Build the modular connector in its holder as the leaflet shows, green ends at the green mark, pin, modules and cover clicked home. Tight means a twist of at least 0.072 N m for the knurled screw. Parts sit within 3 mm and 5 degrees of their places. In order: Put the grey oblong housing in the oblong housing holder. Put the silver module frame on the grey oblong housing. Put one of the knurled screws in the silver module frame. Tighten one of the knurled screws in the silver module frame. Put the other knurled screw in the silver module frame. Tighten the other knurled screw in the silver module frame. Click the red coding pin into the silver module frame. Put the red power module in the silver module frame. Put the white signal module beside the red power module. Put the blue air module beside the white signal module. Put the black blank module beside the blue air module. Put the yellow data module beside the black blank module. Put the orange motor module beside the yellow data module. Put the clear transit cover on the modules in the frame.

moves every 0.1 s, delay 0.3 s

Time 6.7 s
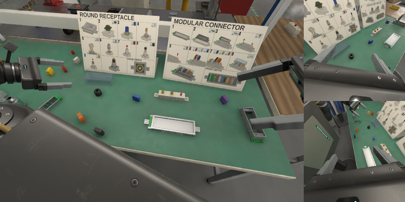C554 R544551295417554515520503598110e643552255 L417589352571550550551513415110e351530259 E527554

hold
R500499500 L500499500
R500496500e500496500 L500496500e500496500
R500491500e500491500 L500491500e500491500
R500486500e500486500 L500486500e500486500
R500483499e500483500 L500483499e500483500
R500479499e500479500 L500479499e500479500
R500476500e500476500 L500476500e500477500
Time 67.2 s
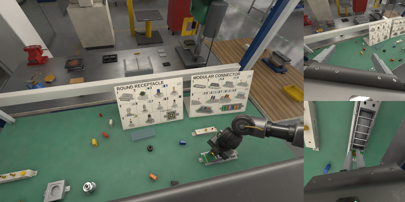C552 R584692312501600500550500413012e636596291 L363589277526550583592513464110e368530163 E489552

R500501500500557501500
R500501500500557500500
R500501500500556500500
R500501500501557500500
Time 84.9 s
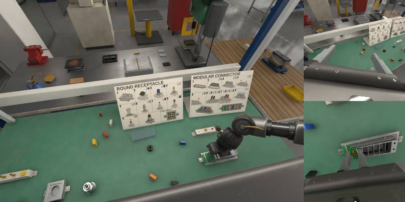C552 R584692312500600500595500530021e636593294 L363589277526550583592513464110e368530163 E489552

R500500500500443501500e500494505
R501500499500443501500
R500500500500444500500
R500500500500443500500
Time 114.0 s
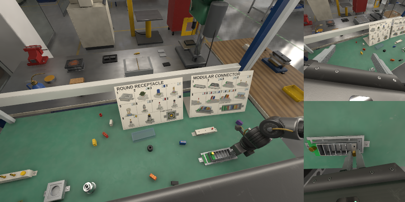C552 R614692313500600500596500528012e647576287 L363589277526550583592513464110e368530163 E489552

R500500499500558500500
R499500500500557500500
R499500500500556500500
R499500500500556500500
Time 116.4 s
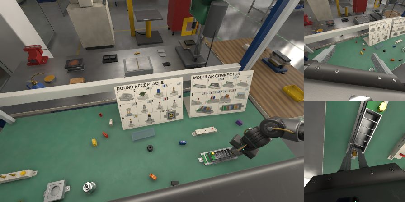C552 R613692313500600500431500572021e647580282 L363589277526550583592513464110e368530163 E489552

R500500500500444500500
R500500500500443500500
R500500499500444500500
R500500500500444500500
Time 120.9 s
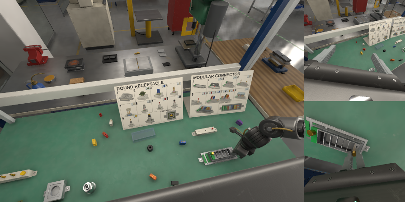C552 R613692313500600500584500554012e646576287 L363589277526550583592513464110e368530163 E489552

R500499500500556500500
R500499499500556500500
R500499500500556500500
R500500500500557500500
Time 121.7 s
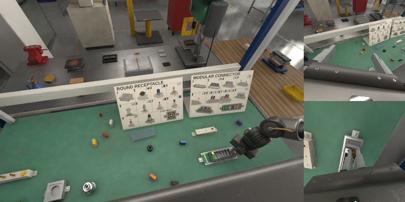C552 R614692313500600500556500417012e647578285 L363589277526550583592513464110e368530163 E489552

R500500500500557500500
R500500500500556500500
R500499499500556500500
R500499500500556500500
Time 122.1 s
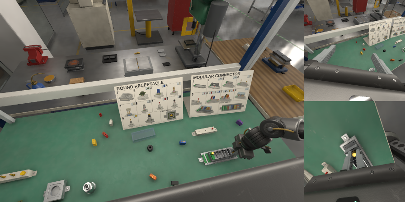C552 R613692313500600500466500406012e647578284 L363589277526550583592513464110e368530163 E489552

R500499500500557500500
R500499500500556500500
R500499500500556500500
R500499500500556500500
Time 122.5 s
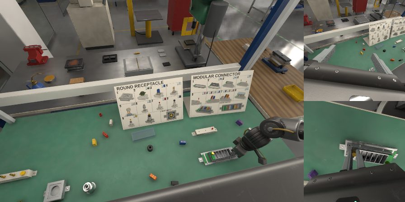C552 R614692313500600500413500452012e647578283 L363589277526550583592513464110e368530163 E489552

R500499500500557500500
R500499500500557500500e500499500
R500500500500544500510
R500499500500522500509
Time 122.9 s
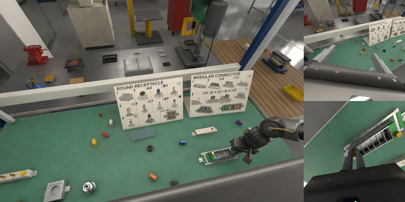C552 R614692313500600500409500541012e647580282 L363589277526550583592513464110e368530163 E489552

hold
hold
R500500500500487500500
R500501500500465500500
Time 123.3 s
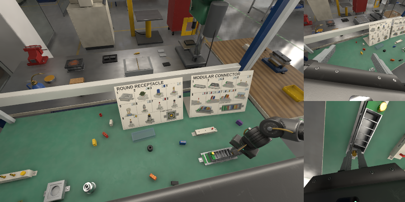C552 R614692313500600500432500574021e647580282 L363589277526550583592513464110e368530163 E489552

R500501500500450500500
R500500500500444500500
R500499500500443500500
R500499500500443500500
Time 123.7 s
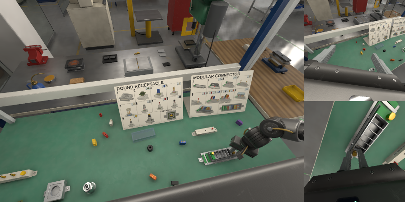C552 R614692313500600500408500539021e647580283 L363589277526550583592513464110e368530163 E489552

R500500500500443500500
R500500500500443500500
R500500500500444500500
R500500500500443500500
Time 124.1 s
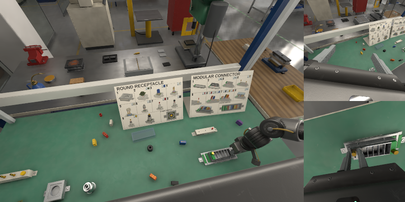C552 R614692313500600500405500468021e647579283 L363589277526550583592513464110e368530163 E489552

R500500500500444500500
R500500500500443500500
R500500500500443500500e499496506
R500500500500443500500
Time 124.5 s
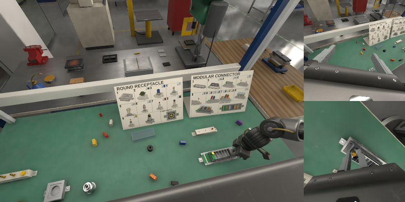C552 R614692313500600500460500408021e647579284 L363589277526550583592513464110e368530163 E489552

R500499500500443500500
R500500499500444500500
R500500500500443500500
R500500500500443500500
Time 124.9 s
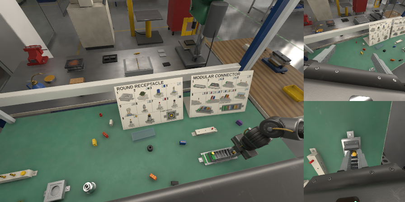C552 R614692313500600500541500409021e647577285 L363589277526550583592513464110e368530163 E489552

R500500500501444500500
R500500500501444500500
R500500500500443500500
R500500500500443500500
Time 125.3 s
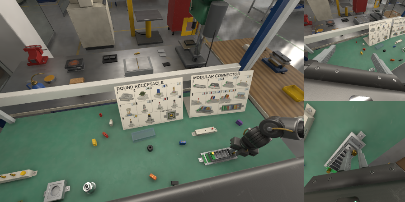C552 R613692313500600500595500470021e647577286 L363589277526550583592513464110e368530163 E489552

R500500500500443500500
R500500500500444500500
R500499501500443500500
R500500500500443500500
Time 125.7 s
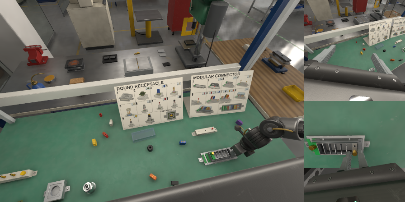C552 R614692313500600500581500558021e647576287 L363589277526550583592513464110e368530163 E489552

R500500500500444500500
R500500500500443500500
R500500500500455500500
R500500500500478500500
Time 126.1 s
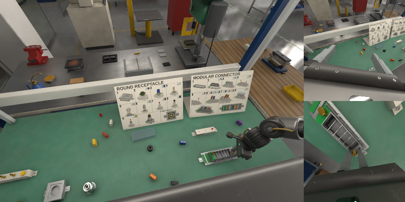C552 R614692313500600500512500599021e647576287 L363589277526550583592513464110e368530163 E489552

R500500500500494500500
hold
hold
R500500500500500500488
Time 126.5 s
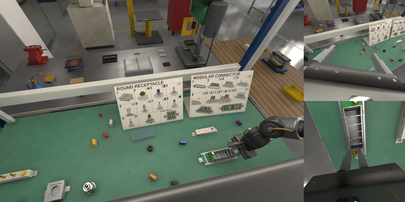C552 R614692313500600500471500596021e646576288 L363589277526550583592513464110e368530163 E489552

hold
hold
hold
hold
R500499500500500500496
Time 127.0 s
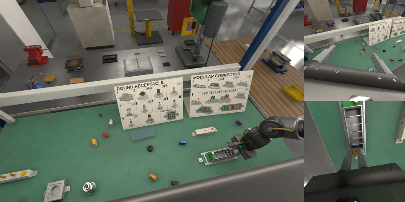C552 R614692313500600500471500596012e646576288 L363589277526550583592513464110e368530163 E489552

R500499500500513500500e500498502
R500499500500535500500
R500499500500551500500
R500500500500556500500
R500500499500557500500
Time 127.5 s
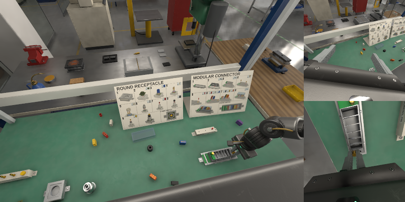C552 R613692313500600500484500599012e646575288 L363589277526550583592513464110e368530163 E489552

R500499500500557500500
R500499499500557500500
R500499499500557500500
R500499499500557500500
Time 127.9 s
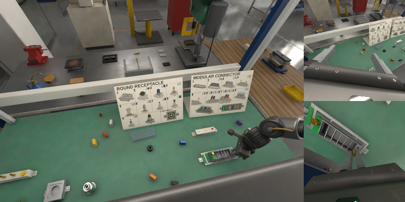C552 R614692313500600500561500579012e647576287 L363589277526550583592513464110e368530163 E489552

R499499499500556500500
R499499499500557500500e500499501
R499500499500557500500
R500500500499557500500
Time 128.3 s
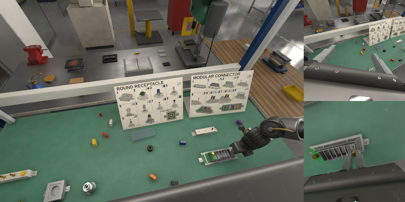C552 R614692313500600500600500498012e647577285 L363589277526550583592513464110e368530163 E489552

R500499500499557500500
R500499499500557500500
R500499500501557500500
R500499500500557500500
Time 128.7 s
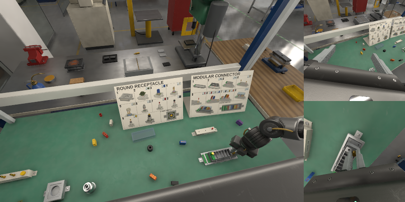C552 R614692313500600500573500432012e647577286 L363589277526550583592513464110e368530163 E489552

R499499500500557500500
R499499500500557500500
R500500500500557500500
R500500500500557500500
